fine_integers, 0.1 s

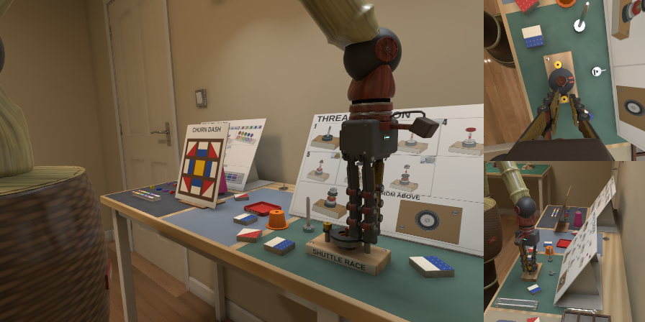R 623 -162 68, -1 0 -100, 96 29 -1, 22. Base. Camera 271 -515 251, 34 93 -13, 93 -35 -5
62280,-16157,6814,-18670,-25170,64,2245,0,0,0

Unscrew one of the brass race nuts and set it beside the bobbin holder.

62225,-16054,6745,-24532,-19467,176,2249,17,13,2
